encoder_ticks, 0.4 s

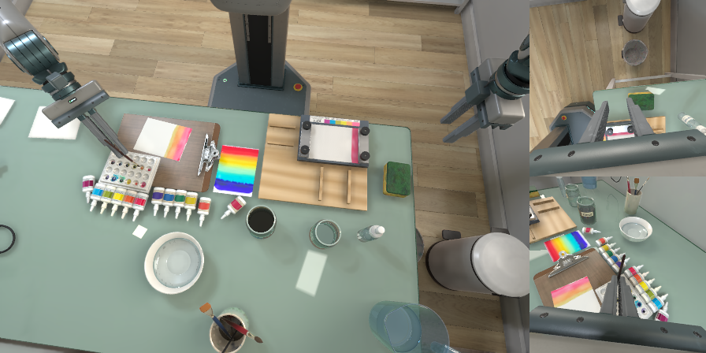R joints 102 68 -105 119 -93 41 7, 625 -264 126, 48 48 -73, 71 -70 0, 5. L joints 132 77 -122 103 -79 97 -64, 496 543 178, 0 0 -100, 100 4 0, 40. Torso joints 555. Base. Camera 863 145 770, -31 -5 -95, -12 99 -1
3208,2822,849,3399,987,2517,2127,5,3552,2920,659,3216,1148,3149,1321,40,555,0,0,2048

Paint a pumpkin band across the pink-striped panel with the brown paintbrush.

3274,2734,881,3415,1042,2577,2170,0,3550,2920,658,3216,1147,3147,1320,40,556,0,0,2048
